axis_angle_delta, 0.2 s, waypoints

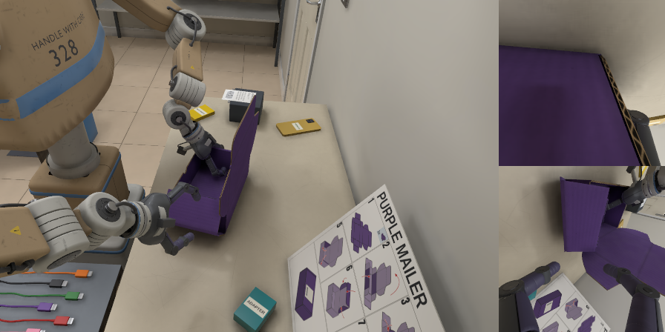R 356 -229 149, 50 60 -62, 11 67 73, 65, tips 0 -41 141, 0 40 141. L 403 87 3, 57 3 -82, 4 100 7, 6, tips 0 12 129, 0 -10 129. Base. Camera 450 -689 702, 2 75 -66, 100 2 6

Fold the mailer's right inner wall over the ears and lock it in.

right position: -0.5 0.7 1.1; rotation: 0.73 -0.10 -0.67 0.7; gripper: 10.0; thumb: 0.0 -1.8 0.5; index: 0.0 1.8 0.5
left position: 0.0 0.0 -0.4; rotation: 0.37 -0.02 0.93 0.3; gripper: 0.0; thumb: 0.0 -0.5 -0.2; index: 0.0 0.6 -0.1
base: 0.0 -0.1 0.0
